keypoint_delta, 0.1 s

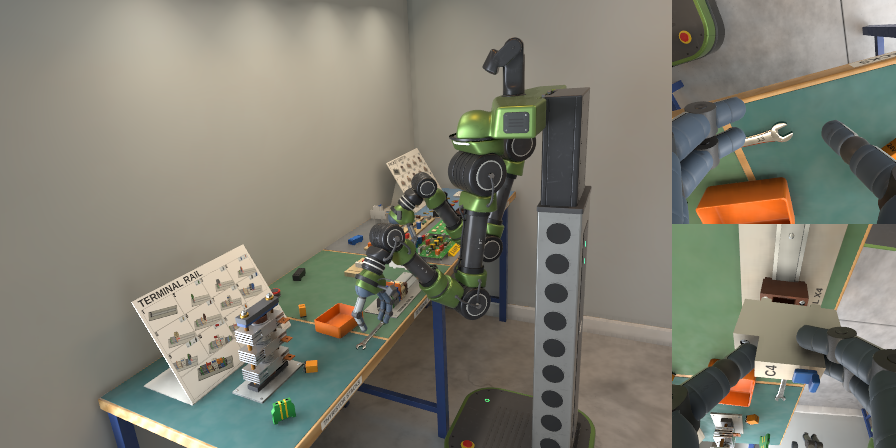R 156 622 1581, -15 94 -30, 95 5 -32, 32, tips 0 -25 145, 12 17 144, -12 30 147. L 35 672 1196, 0 100 0, -79 0 -62, 53, tips 0 35 146, 12 -34 147, -12 -35 146. Base. Camera 779, -3 31 95, 99 10 0

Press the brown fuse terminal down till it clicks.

R501522500514501495486500504t500510497i500501500m500484496 L501523500503499503496499497t500500500i500501500m500500500 B500500500
